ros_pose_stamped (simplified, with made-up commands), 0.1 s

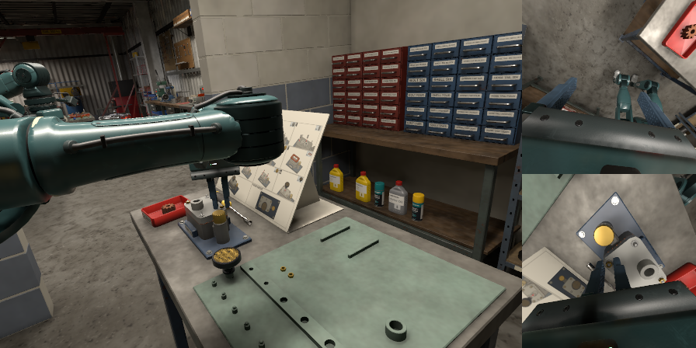R 485 -138 81, 0 0 -100, -64 77 0, 17. L 337 319 213, 0 0 -100, 0 -100 0, 110. Base. Camera 11 -631 376, 75 57 -33, 58 -81 -10
right_pose: {position: {x: 0.4852, y: -0.1379, z: 0.0806}, orientation: {x: -0.342, y: 0.940, z: -0.002, w: 0.000}}
right_gripper: {position: 0.0170}
left_pose: {position: {x: 0.3366, y: 0.3187, z: 0.2133}, orientation: {x: 1.000, y: 0.000, z: -0.001, w: 0.000}}
left_gripper: {position: 0.1100}
base: {forward: 0.0000, left: 0.0000, turn_left: 0.000}

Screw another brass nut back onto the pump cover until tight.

right_pose: {position: {x: 0.4852, y: -0.1379, z: 0.0806}, orientation: {x: -0.577, y: 0.816, z: -0.001, w: 0.001}}
left_pose: {position: {x: 0.3368, y: 0.3185, z: 0.2135}, orientation: {x: 1.000, y: 0.000, z: -0.001, w: 0.000}}
